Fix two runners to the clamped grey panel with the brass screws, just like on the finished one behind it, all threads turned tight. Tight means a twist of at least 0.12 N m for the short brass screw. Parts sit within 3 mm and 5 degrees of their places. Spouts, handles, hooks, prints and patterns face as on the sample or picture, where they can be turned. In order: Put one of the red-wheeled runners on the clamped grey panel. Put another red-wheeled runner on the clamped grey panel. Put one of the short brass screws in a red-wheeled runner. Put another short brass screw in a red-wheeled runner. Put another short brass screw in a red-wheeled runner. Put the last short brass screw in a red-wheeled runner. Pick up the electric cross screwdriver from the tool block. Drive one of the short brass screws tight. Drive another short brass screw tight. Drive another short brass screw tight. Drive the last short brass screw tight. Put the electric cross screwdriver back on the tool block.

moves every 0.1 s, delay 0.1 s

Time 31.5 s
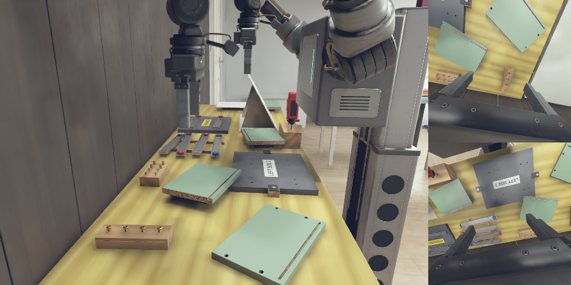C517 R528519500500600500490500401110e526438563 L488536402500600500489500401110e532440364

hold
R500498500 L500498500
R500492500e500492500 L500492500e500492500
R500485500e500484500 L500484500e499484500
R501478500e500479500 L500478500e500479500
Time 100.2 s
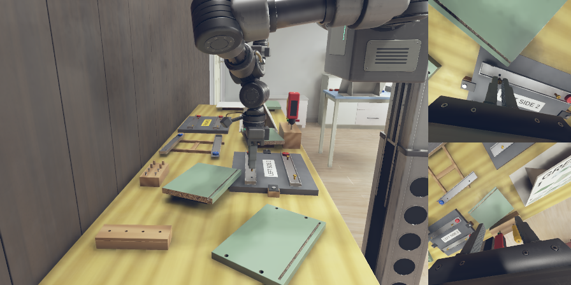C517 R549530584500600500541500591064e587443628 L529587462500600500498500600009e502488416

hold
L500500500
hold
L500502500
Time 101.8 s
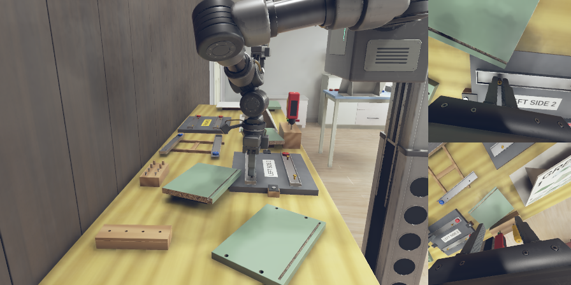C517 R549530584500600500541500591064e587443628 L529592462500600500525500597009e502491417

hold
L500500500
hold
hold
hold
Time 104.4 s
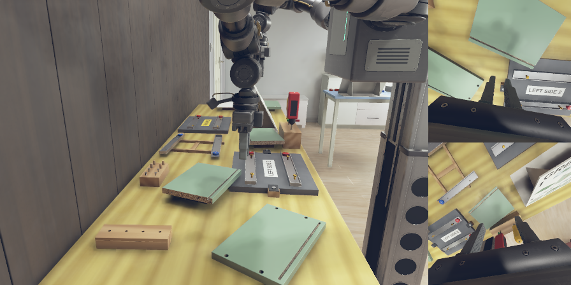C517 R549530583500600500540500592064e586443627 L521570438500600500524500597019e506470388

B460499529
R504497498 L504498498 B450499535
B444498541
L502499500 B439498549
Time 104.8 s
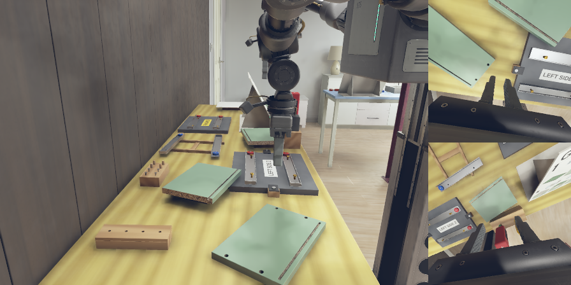C517 R557530572500600500531500595064e589443622 L544569425500600500515500599019e531470376

R499501500 B436497551
R500500499 B437497550
B439497549
B445498543
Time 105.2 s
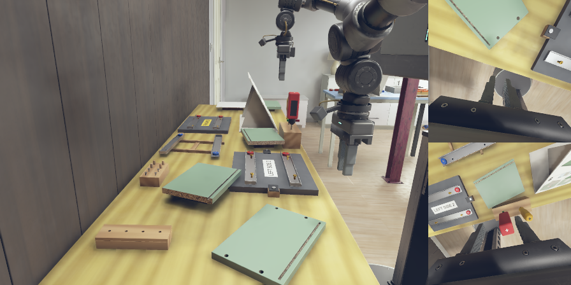C517 R570530558500600500515500599064e594443612 L581569411500600500499500600019e575470360

B452499538
B462499530
B473499523
R497501500 B485500513
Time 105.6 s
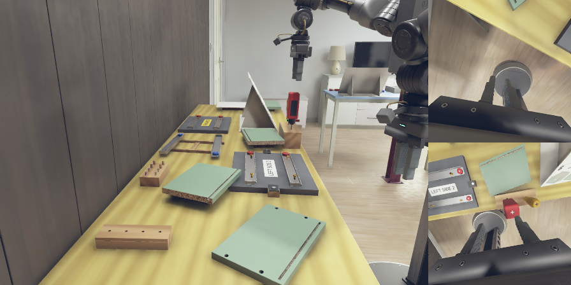C517 R583530549499600500504500600064e600443604 L610569405499600500488500599019e614470352

R498501501 L497501500
hold
hold
hold
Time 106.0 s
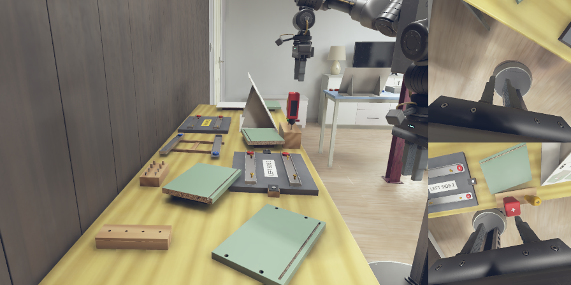C517 R583530550500600500504500600064e601443605 L610569405500600500487500599019e615470352

hold
hold
L500500500
hold
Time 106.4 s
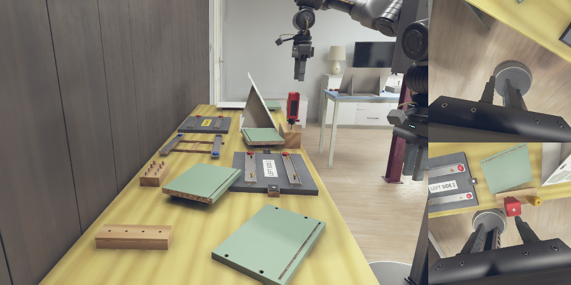C517 R583530549500600500503500600064e601443604 L611569404500600500487500599019e616470352

hold
hold
R500508510500502500500
R500517520500503500500
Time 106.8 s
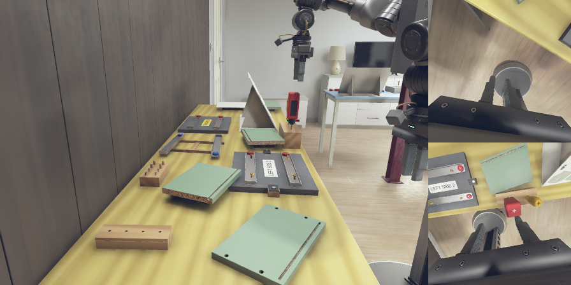C517 R583530549500600500503500600064e601443604 L611569404500600500487500599019e616470352

R499521525500504500500
R499520524500503500500
R499512514500502500500
R500503504
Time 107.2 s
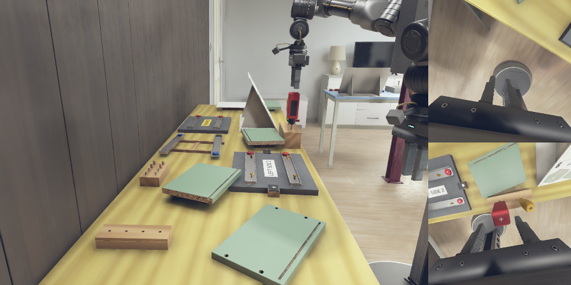C517 R582539560500600500509500600064e606453612 L611569405500600500487500599019e616470352

hold
hold
R500500500
hold
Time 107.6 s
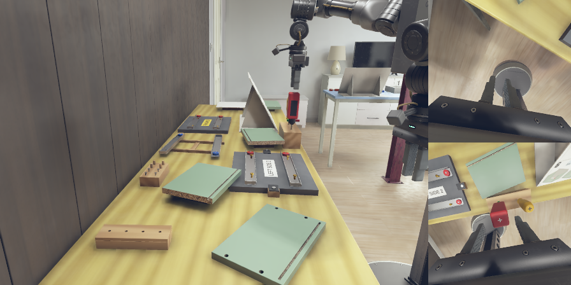C517 R582539559500600500509500600064e606453612 L611569404500600500487500599019e616470352

R500504500
R500511500
R500521500
R500530500
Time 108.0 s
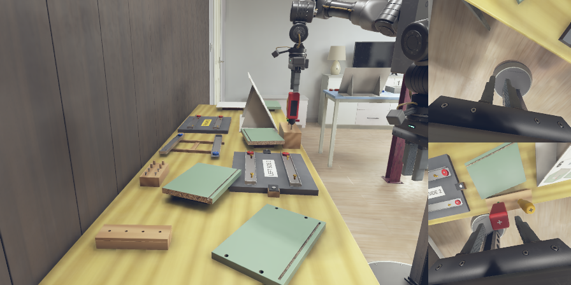C517 R582542560500600500509500600064e606454612 L611569404500600500487500599019e616470352

R500535500
R500535501
R500530501
R501521500
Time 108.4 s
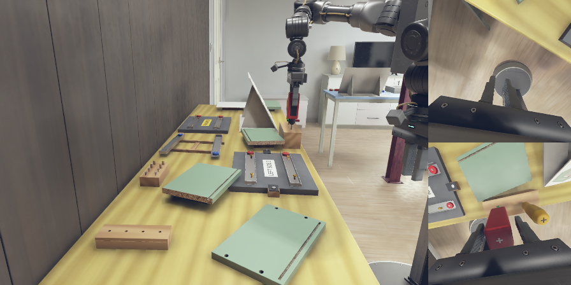C517 R582557560500600500509500600064e602461611 L611569404500600500487500599019e616470352

R501513499
hold
R500501500
hold
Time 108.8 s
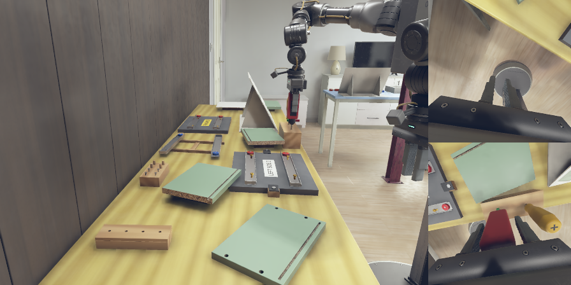C517 R582561560500600500509500600064e600464610 L611569404500600500487500599019e616470352

R500500500500500500460
R501500500500500500460
R501500500500500500460
R500500500500500500460
R500500500500500500490
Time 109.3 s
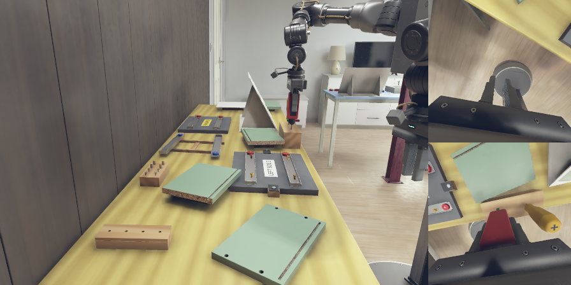C517 R582561560500600500509500600042e600464610 L611569404500600500487500599019e616470352

R500500500500500500490
R500493500500500500490
R500482500
R500468500
R500456500
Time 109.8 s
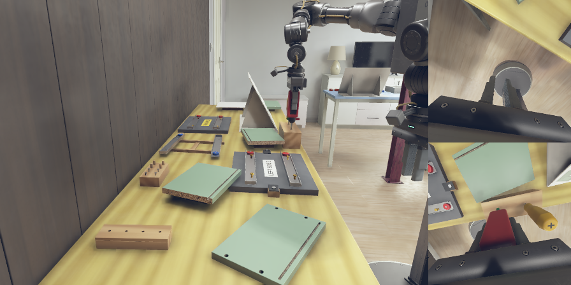C517 R582558560500600500509500600042e601463611 L610569404500600500487500599019e616470352

R501454499
R501461499
R500474500
hold
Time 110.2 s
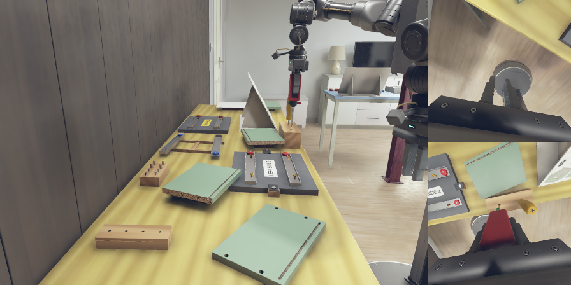C517 R583541560500600500509500600042e606456613 L611569404500600500487500599019e616470352

R500497500
hold
hold
hold
